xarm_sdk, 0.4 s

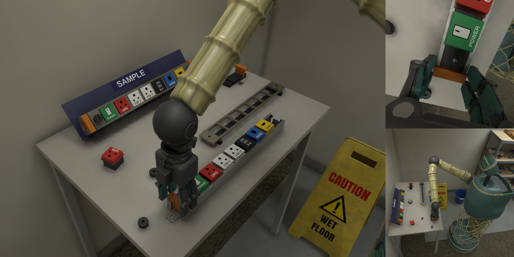R 580 48 909, -1 0 -100, -100 9 1, 57. Base. Camera 278 399 1523, 45 -61 -65, -79 -61 2
arm.set_servo_cartesian([579.6, 48.1, 909.1, 179.3, 0.2, -94.9])
arm.set_gripper_position(433)
base.move(0.0, 0.0, 0.0)

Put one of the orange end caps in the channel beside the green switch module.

arm.set_servo_cartesian([579.8, 48.0, 908.9, 179.3, 0.2, -95.0])
arm.set_gripper_position(533)
base.move(0.1, 0.0, 0.0)
